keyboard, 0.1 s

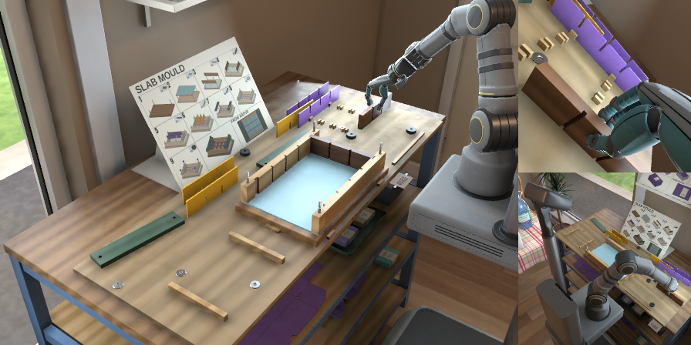R 357 826 1590, 0 100 0, -81 0 59, 10, tips 13 27 105, 18 50 106, 3 50 106. Base. Camera 879, 0 56 83, 100 1 0

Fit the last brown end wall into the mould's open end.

> r2 x10
